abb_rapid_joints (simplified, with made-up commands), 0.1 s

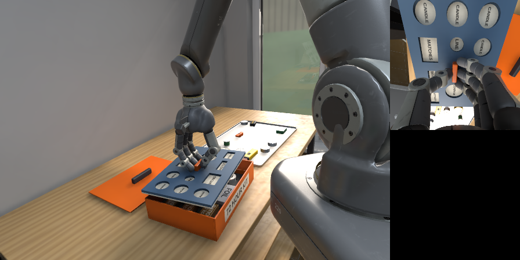R joints 86 28 19 121 -25 39 -30, 216 -428 128, 0 0 -100, 80 -60 0, 6, tips 0 -16 175, 30 12 177, 0 14 178, -30 11 178. Torso joints 860. Base. Camera 315 243 484, -13 -93 -35, -98 18 -9
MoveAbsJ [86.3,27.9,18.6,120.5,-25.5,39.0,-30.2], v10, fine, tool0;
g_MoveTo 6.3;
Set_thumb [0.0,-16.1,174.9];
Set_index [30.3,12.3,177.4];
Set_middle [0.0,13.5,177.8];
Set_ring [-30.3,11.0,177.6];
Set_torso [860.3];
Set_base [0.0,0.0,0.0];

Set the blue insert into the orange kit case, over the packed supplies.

MoveAbsJ [86.9,28.5,17.4,121.5,-24.9,36.9,-28.7], v150, fine, tool0;
g_MoveTo 0.0;
Set_thumb [0.0,1.9,166.9];
Set_index [30.3,2.7,173.6];
Set_middle [0.0,1.5,172.8];
Set_ring [-30.3,1.1,173.4];
Set_base [0.1,0.0,0.0];
